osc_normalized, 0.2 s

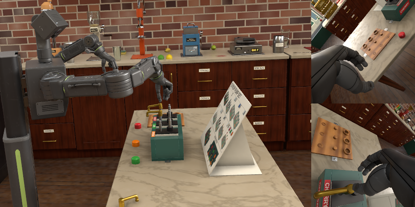R 556 -121 985, 0 0 -100, 80 60 0, 27, tips 13 20 105, 20 59 105, 5 59 106, -8 34 56, -18 33 50. L 391 333 1052, 1 0 -100, -85 52 -1, 33, tips 12 -17 105, 20 -62 105, 5 -62 105, -8 -34 55, -18 -33 50. Base. Camera 19 -1919 1448, 26 93 -25, 96 -28 -5

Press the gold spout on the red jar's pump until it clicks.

[0.001, 0.001, -0.015, 0.000, 0.000, 0.000, 0.33, 0.000, 0.000, 0.000, 0.000, 0.000, 0.000, 0.000, 0.000, 0.000, 0.000, 0.000, 0.000, 0.000, 0.000, 0.000, 0.000, 0.000, 0.000, 0.000, 0.000, 0.000, 0.20, 0.000, 0.000, 0.000, 0.000, 0.000, 0.000, 0.000, 0.000, 0.000, 0.000, 0.000, 0.000, 0.000, 0.000, 0.000, 0.000, 0.000, 0.000]
